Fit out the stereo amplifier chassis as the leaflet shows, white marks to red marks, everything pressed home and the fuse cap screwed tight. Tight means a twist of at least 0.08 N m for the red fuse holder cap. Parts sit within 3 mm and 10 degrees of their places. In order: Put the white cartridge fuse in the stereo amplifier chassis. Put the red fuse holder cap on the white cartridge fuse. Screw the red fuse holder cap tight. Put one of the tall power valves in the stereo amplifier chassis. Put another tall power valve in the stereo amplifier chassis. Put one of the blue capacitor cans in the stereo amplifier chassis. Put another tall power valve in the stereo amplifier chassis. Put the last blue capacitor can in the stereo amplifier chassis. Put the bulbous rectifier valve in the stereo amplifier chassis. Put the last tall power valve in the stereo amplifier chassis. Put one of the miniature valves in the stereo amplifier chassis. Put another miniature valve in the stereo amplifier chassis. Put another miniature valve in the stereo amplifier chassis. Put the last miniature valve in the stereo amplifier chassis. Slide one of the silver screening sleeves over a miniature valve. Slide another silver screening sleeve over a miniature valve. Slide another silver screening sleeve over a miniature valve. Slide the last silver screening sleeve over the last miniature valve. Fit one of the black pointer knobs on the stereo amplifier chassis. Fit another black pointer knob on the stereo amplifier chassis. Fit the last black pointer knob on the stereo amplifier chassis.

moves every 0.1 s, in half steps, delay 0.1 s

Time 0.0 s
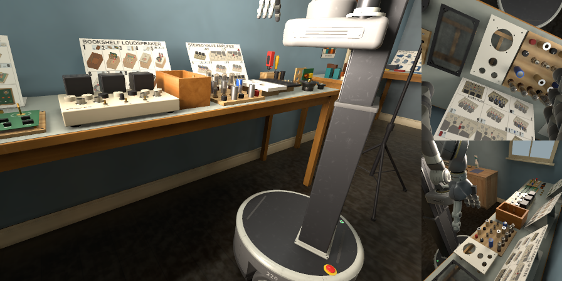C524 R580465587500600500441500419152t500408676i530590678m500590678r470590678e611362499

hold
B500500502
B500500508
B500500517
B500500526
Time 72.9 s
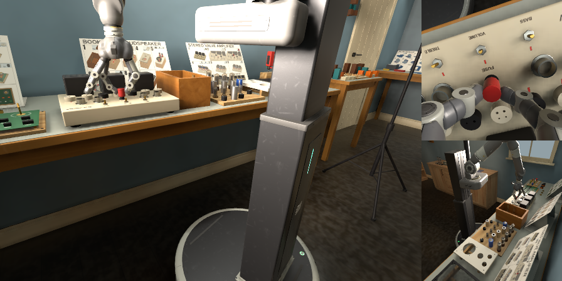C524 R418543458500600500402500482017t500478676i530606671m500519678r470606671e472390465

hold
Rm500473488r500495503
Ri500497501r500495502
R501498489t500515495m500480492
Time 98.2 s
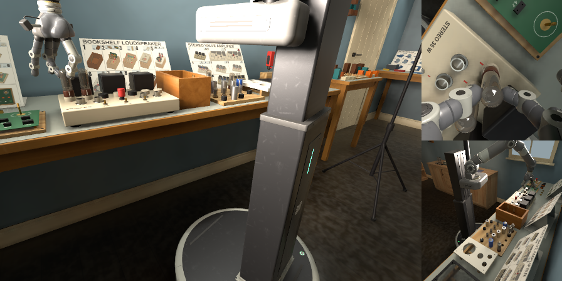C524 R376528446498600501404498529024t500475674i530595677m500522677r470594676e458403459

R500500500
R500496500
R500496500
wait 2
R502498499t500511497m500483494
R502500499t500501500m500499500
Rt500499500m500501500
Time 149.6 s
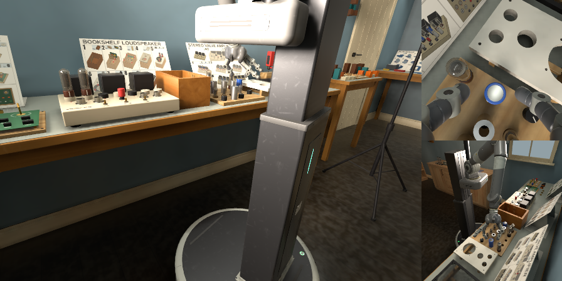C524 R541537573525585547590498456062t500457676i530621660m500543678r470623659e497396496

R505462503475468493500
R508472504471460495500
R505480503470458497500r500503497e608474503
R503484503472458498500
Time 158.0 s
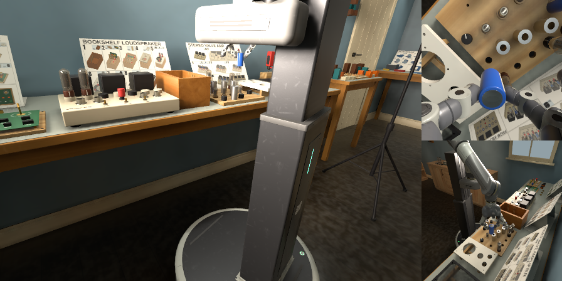C524 R540511571499600502401498513028t500473675i530595676m500525677r470594676e569390490

R414492435500464500500
R413500433500462500500
R413500431498464501500
R411500432497464499500
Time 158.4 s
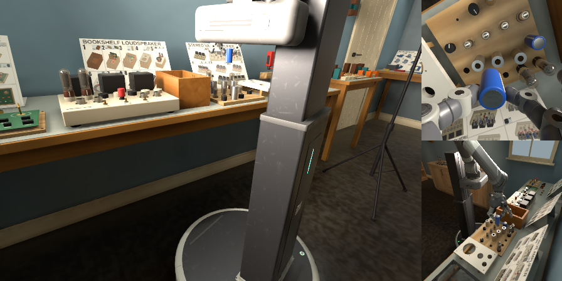C524 R522508557499600503401499486028t500473675i530595676m500525677r470594676e564383485

R413500433500462500500e474486491
R413500433500462500500e477488493
R413498431500464500500e472490498
R411498432500464500500
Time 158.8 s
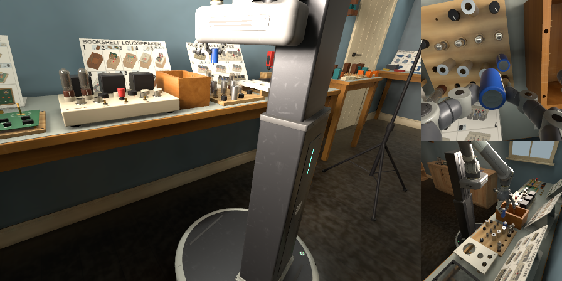C524 R503508542499600502409500459028t500473675i530595676m500525677r470594676e557379483

R413500433498462501500
R413500433498462501500
R413500433500464500500
R413500433500464500500
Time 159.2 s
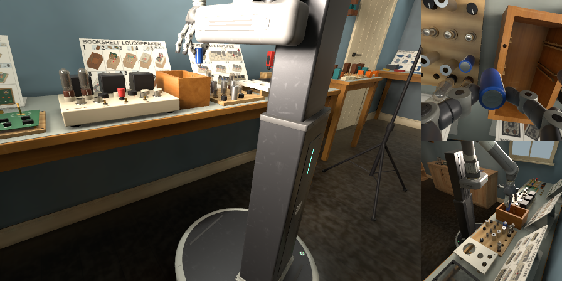C524 R484508527499600502424501435028t500473675i530595676m500525677r470594676e549377484

R411500432500462500500e461508515
R413500433500462500500e458510520
R413500433498464501500e451510518
R413498433498464501500e447512517
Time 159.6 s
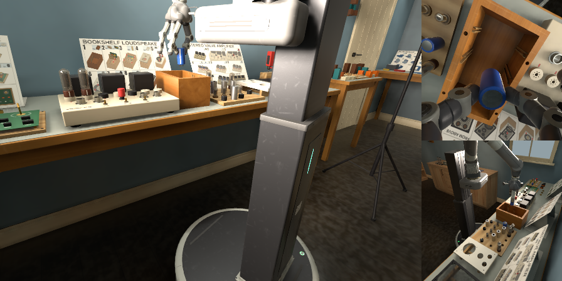C524 R467508514499600502443502418028t500473675i530595676m500525677r470594676e539378486

R413500433500462500500e445516518
R413500433500464500500
R413500431500464500500
R412498434501464502500
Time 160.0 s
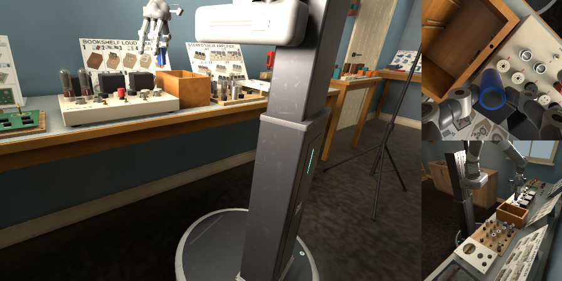C524 R446508497500600502472502404028t500473675i530595676m500524677r470594676e526381490

R413498433501466502500
R413500433500470500500e427528509
R413500431500474500500
R412500434500480500500
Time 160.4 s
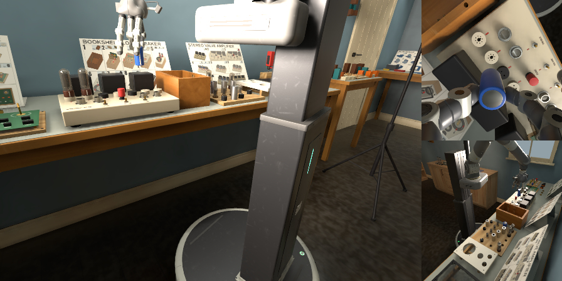C524 R429508484499600502494502400028t500473675i530595676m500525677r470594676e509386491

R413500433501488502500
R413506433499494503500
R419518438e422538485
R444552457501498502500e432548497
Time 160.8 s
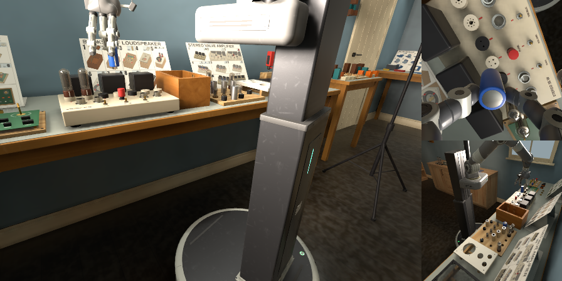C524 R408509466499600502508502400028t500473675i530595676m500525677r470594676e491392488

R470582478
R490580495
R499560503
R503532503
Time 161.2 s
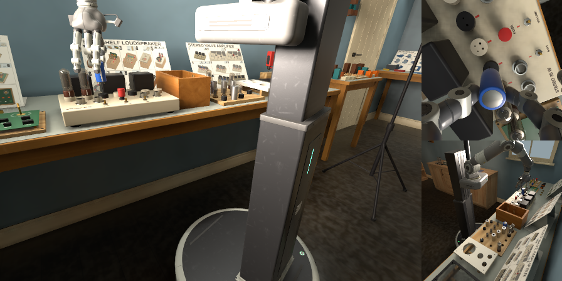C524 R399524460500600502509502400028t500473675i530595676m500525677r470595676e478402488

R502510499
hold
hold
hold
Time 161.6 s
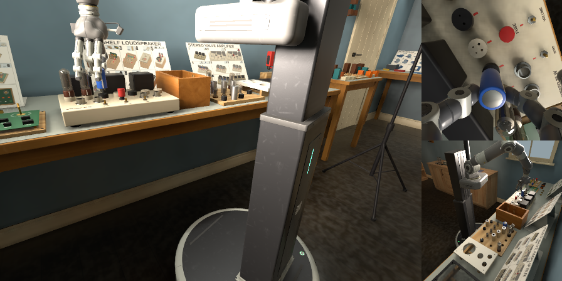C524 R399528460499600502509502400028t500473675i530595676m500525677r470595676e477404488

hold
R503498501
hold
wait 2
R499504503494500500500
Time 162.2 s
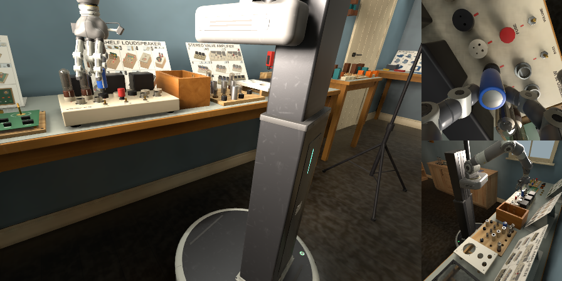C524 R399528460499600502509502400028t500473675i530595676m500525677r470595676e478404488

R497510505490498503500
R498512507
R498510501498500501500
R499508498
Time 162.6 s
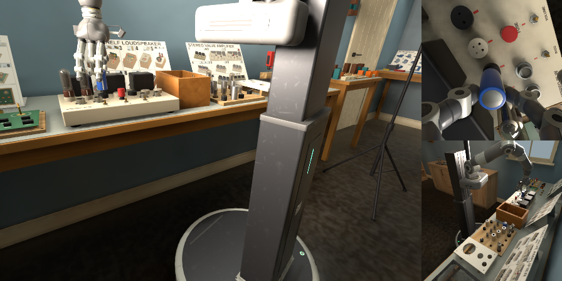C524 R399530461497600498509498400028t500473675i530595676m500525677r470595676e479406491

R500508500
R501510502
R503514501
hold
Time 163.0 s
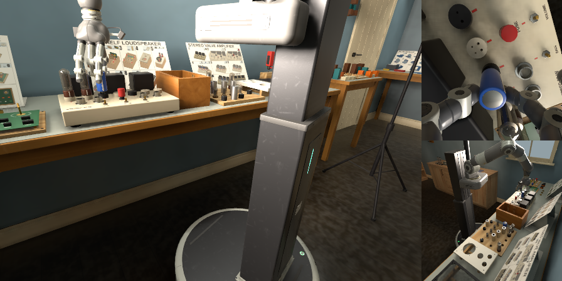C524 R399531461497600497509498400028t500474675i530595676m500525677r470595676e478407491

hold
hold
R503512501500494500500
R501512502500490500500
R501512502499490498500
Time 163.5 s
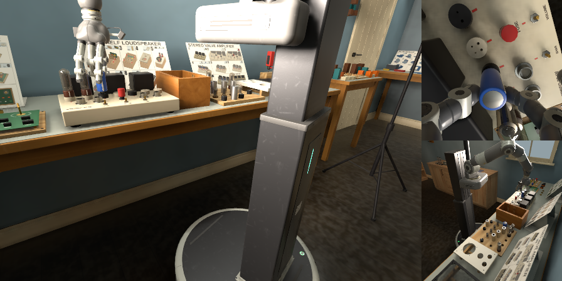C524 R399531461497600498511498401028t500474675i530595676m500525677r470595676e478407491

R501512502500492500500
R501510502500500500500
R503510501500510500500
R501510502500514500500
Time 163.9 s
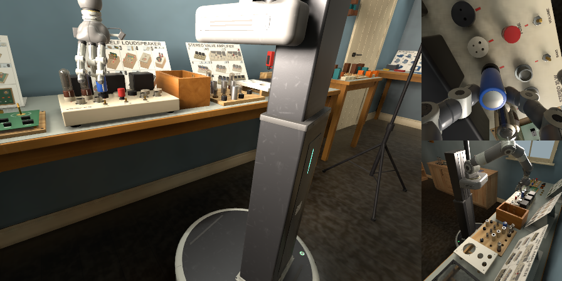C524 R399531461497600497515498401028t500474675i530595676m500525677r470595676e478408492

R501508502499514498500e499506503
R501504502499512498500e499506503
R501504502500510500500
R501504502502502499500t500522492i500499500m500464483
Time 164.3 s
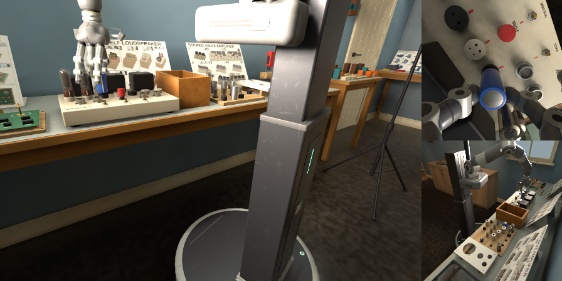C524 R399532461498600497505497400028t500474675i530595676m500525677r470595676e478408492

R501504502502494499500
R501504502500492500500
R501504502500492500500
hold
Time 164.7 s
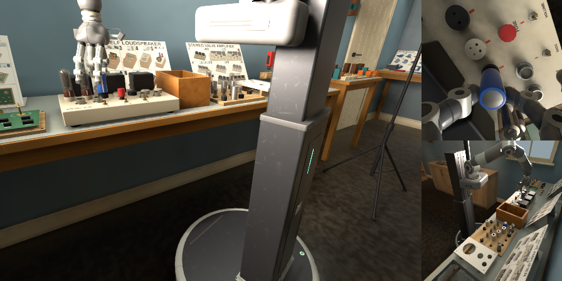C524 R399532461498600497507497400028t500474675i530594677m500525677r470595676e478408492

hold
R500510500
R501518502
R503522501
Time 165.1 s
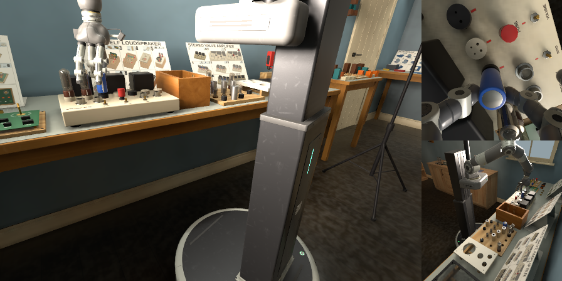C524 R399532461498600497509497400028t500473675i530594676m500524677r470595676e477409492

R503524501
R501522502
R502516499t500523491m500465485
R502510499
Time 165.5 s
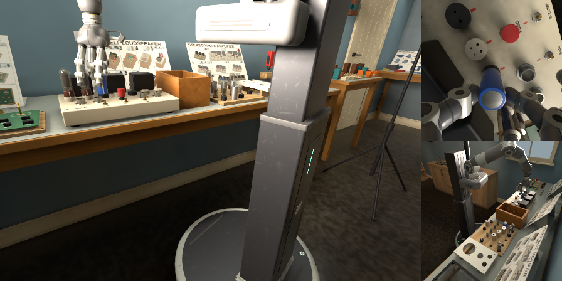C524 R399534461498600497509497400028t500474675i530594676m500524677r470595676e477409492

R502502499
R502498499
R502496499
R502494499
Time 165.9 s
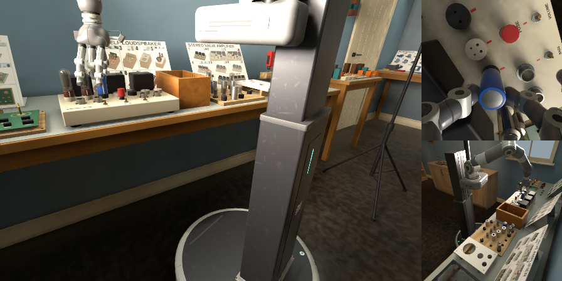C524 R399533461498600497509497400028t500473675i530594676m500524677r470595676e477409491

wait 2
R500498500t500512497m500481494
R500500500t500499500m500499500
Rt500498500m500501500
Rt500498500m500503500
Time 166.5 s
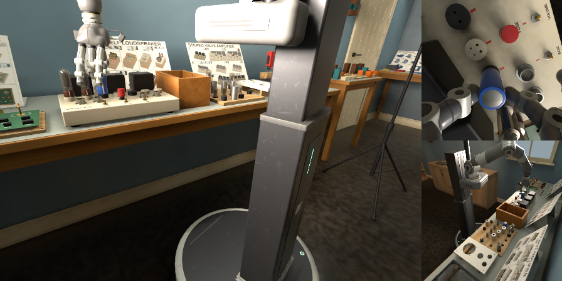C524 R399533461498600497509497400030t500472676i530594676m500526678r470595676e477409491

R501500502t500497500m500503500
R501494502t500492500i500509496m500508500r500509496
R500472500t500489500i500517491m500511500r500516492
R502446499t500491500i500520488m500509500r500521488e520474498
R507420502i500516490m500505500r500519488e532460496
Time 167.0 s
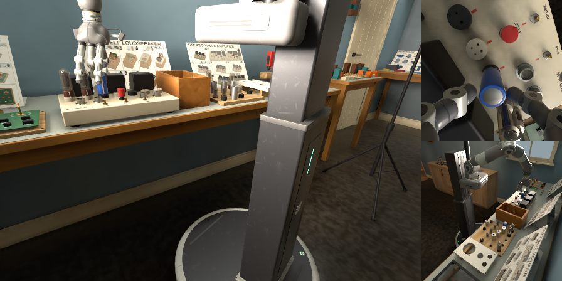C524 R399531461498600497509497400045t500465676i530601673m500533678r470602673e478407491

R514410510i500515489r500514489e542452495
R534432535i500511492r500509493
R559466561i500507494r500504496
R570490574r500505496
